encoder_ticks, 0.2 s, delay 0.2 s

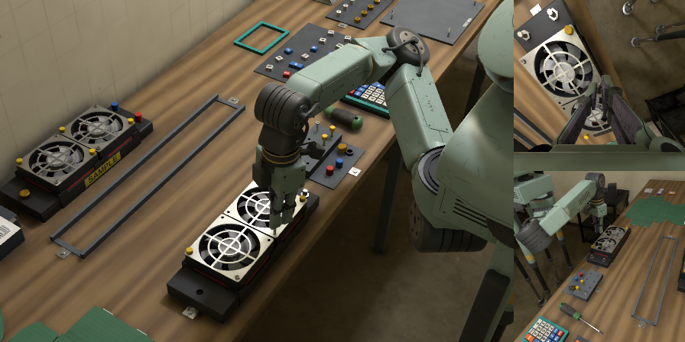R joints 51 101 -62 137 -62 100 -156, 500 96 111, 0 0 -100, -91 40 0, 8. Torso joints 575. Base. Camera 20 813 1025, 43 -59 -68, -80 -60 1
2633,3195,1338,3602,1337,3190,275,8,575,0,0,2048

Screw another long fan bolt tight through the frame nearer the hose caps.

2629,3162,1314,3619,1300,3192,170,0,574,0,0,2048
